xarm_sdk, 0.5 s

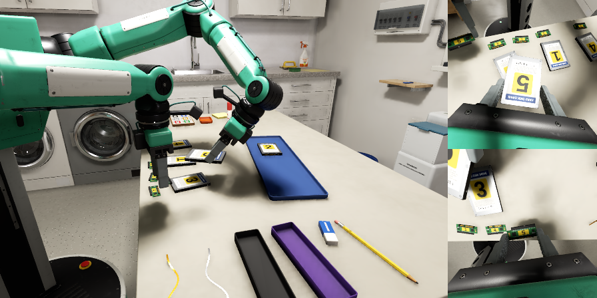R 475 215 881, 1 0 -100, 88 -47 1, 54. L 492 388 886, -55 -26 -79, -43 90 0, 69. Camera 908 -124 1163, -55 74 -38, 80 60 0
right.set_servo_cartesian([474.6, 215.4, 880.8, 179.7, -0.5, 61.9])
right.set_gripper_position(416)
left.set_servo_cartesian([492.0, 388.1, 885.7, -179.9, -37.9, -154.7])
left.set_gripper_position(534)

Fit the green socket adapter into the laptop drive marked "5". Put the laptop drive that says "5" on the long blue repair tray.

right.set_servo_cartesian([457.1, 206.4, 897.6, 179.8, 0.0, 63.6])
right.set_gripper_position(340)
left.set_servo_cartesian([509.2, 315.6, 899.0, -179.2, -38.3, -122.1])
left.set_gripper_position(459)
